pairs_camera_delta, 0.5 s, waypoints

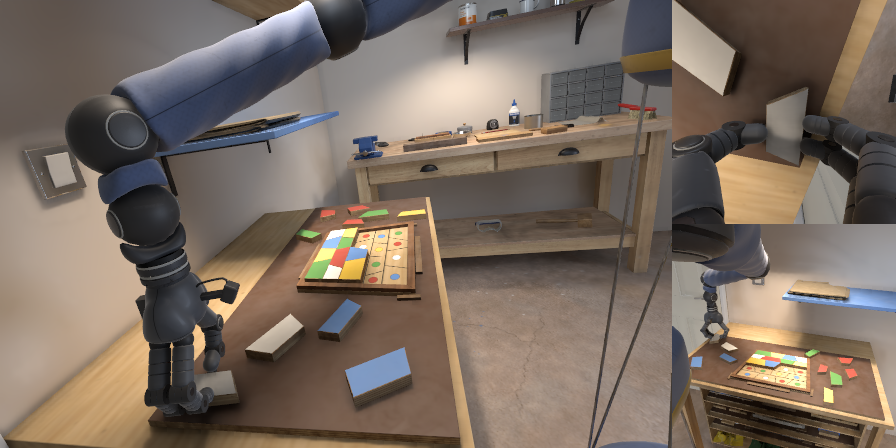R -191 233 514, 16 93 33, -2 33 -94, 39, tips 0 -31 159, 15 31 160, -15 31 160. Base. Camera 388, -16 -93 -32

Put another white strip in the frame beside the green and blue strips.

position x=+11 y=-44 z=+15 rotation rx=-0.9 ry=-4.7 rz=-1.5 grip=-15 thumb thumb_x=+0 thumb_y=+5 thumb_z=-2 index index_x=+0 index_y=-5 index_z=-2 middle middle_x=+0 middle_y=-5 middle_z=-2
